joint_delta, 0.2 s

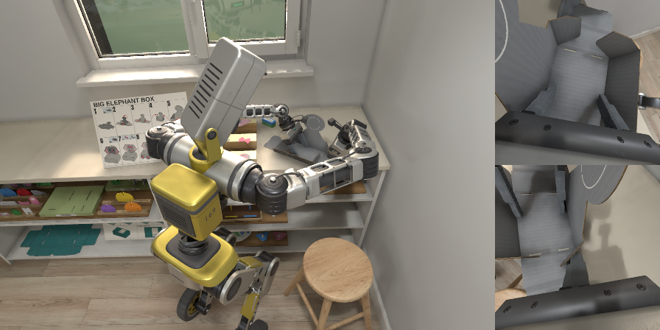R joints 90 36 -108 63 -57 49 -81, 616 -182 46, 27 48 -83, 95 0 31, 0. L joints 78 5 -90 47 -71 61 -57, 567 -57 17, 0 -53 -85, -100 0 0, 77. Torso joints 285. Base. Camera -441 -516 923, 59 45 -67, 57 -82 -5

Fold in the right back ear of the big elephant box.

R485465516469534545508501 L497497498496498498498499 B500500500
